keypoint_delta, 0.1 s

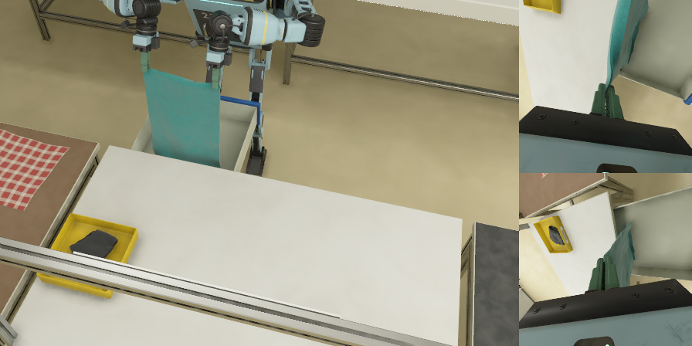R -375 1302 1451, -11 90 -42, 22 44 87, 3. L -132 1319 1393, -10 90 -42, 22 43 87, 4. Base. Camera 2446, 1 79 61, 100 -1 0

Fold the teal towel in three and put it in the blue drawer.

R507526529508517532506509526 L508527530507507525508515531 B500500500
